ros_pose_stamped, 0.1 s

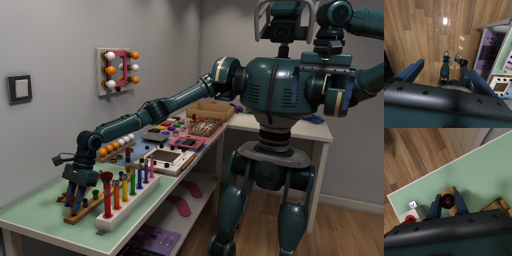R 631 -466 55, 38 -2 -93, -6 -100 -1, 30. L 379 173 438, 0 0 -100, 0 -100 0, 110. Base. Camera 1166 226 556, -85 -45 -27, -48 88 5
right_pose: {position: {x: 0.6305, y: -0.4661, z: 0.0553}, orientation: {x: 0.981, y: -0.032, z: 0.192, w: 0.002}}
right_gripper: {position: 0.0296}
left_pose: {position: {x: 0.3793, y: 0.1728, z: 0.4380}, orientation: {x: 1.000, y: 0.001, z: 0.000, w: 0.000}}
left_gripper: {position: 0.1100}
base: {forward: 0.0000, left: 0.0000, turn_left: 0.000}

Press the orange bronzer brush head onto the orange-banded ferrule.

right_pose: {position: {x: 0.6292, y: -0.4649, z: 0.0999}, orientation: {x: 0.981, y: -0.033, z: 0.189, w: -0.001}}
right_gripper: {position: 0.0005}
left_pose: {position: {x: 0.3792, y: 0.1728, z: 0.4380}, orientation: {x: 1.000, y: 0.001, z: 0.000, w: 0.000}}
base: {forward: -0.0001, left: 0.0000, turn_left: 0.000}
